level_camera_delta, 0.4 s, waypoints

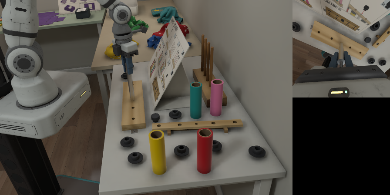R -114 454 953, 0 100 0, 58 0 -82, 20. Camera 623, -5 53 85, 100 9 0

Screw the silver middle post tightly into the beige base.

R500500501500500500515
